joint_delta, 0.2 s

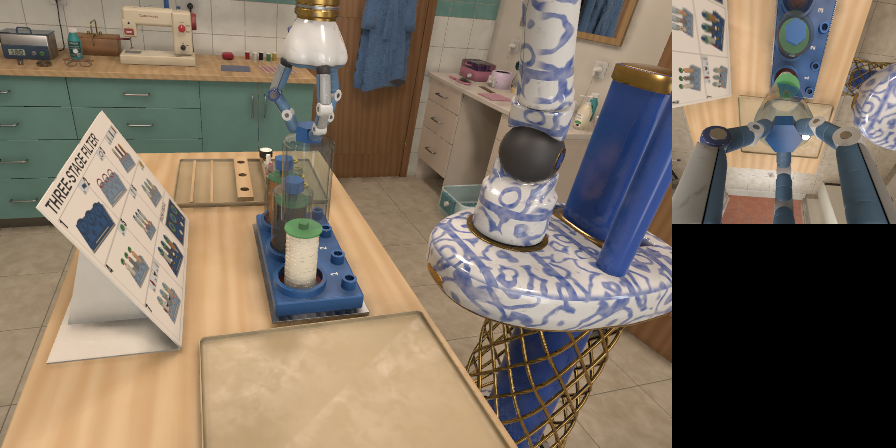R joints -32 14 -36 88 8 81 -161, 488 17 345, 0 0 -100, -92 40 0, 30, tips 0 -23 145, 20 11 145, -20 11 145. Torso joints 592. Base. Camera 648 661 552, -28 -83 -49, -96 27 9

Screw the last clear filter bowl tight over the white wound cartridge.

R521490505525493482415485t500523489i470483480m529482480 B500500500
